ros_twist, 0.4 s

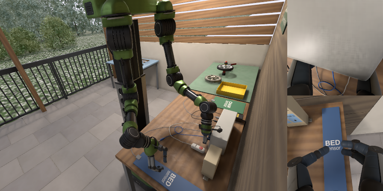R 412 -379 927, 59 -1 -81, -2 -100 0, 26, tips 0 -22 129, 12 21 131, -12 21 131. L 523 -16 843, 11 21 -97, 9 -98 -20, 4, tips 0 9 125, 12 -12 130, -12 -12 131. Base. Camera 634 -726 1574, -57 65 -50, 78 61 -9

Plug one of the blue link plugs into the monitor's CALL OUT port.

right_twist: {linear: {x: -0.001, y: 0.000, z: 0.000}, angular: {x: 0.00, y: 0.00, z: 0.00}}
right_gripper: {position: 0.026}
right_thumb: {thumb_x: 0.000, thumb_y: 0.000, thumb_z: 0.000}
right_index: {index_x: 0.000, index_y: 0.000, index_z: 0.000}
right_middle: {middle_x: 0.000, middle_y: 0.000, middle_z: 0.000}
left_twist: {linear: {x: -0.017, y: 0.001, z: 0.000}, angular: {x: 0.00, y: 0.00, z: 0.00}}
left_gripper: {position: 0.000}
left_thumb: {thumb_x: 0.000, thumb_y: 0.000, thumb_z: 0.000}
left_index: {index_x: 0.000, index_y: 0.000, index_z: 0.000}
left_middle: {middle_x: 0.000, middle_y: 0.000, middle_z: 0.000}
cmd_vel: {linear: {x: 0.000, y: 0.000}, angular: {z: 0.000}}
